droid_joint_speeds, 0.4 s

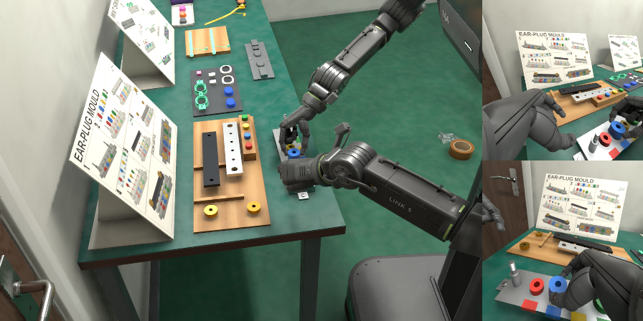R joints 1 42 -44 109 13 -33 71, 409 -111 50, 3 55 -84, 100 -6 0, 15, tips 13 20 104, 13 57 105, 6 38 53, -8 36 47, -19 35 42. L joints 1 29 -36 114 24 -43 56, 420 32 113, -2 -65 -76, -100 2 1, 18, tips 12 -18 104, 13 -61 106, 5 -36 62, -9 -34 55, -18 -33 50. Torso joints 852. Base. Camera 494 777 812, 4 -75 -66, -100 1 -7

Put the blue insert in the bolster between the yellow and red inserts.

[-0.04, -0.06, 0.02, -0.09, -0.08, 0.06, 0.00, 1.00, 0.000, 0.000, 0.000, 0.000, 0.000, 0.000, 0.000, 0.000, 0.000, 0.000, 0.000, 0.000, 0.000, 0.000, 0.000, 0.00, 0.00, 0.00, 0.00, 0.00, 0.00, 0.00, 0.77, 0.000, 0.000, 0.000, 0.000, 0.000, 0.000, 0.000, 0.000, 0.000, 0.000, 0.000, 0.000, 0.000, 0.000, 0.000, 0.000, 0.000, 0.000, 0.000]
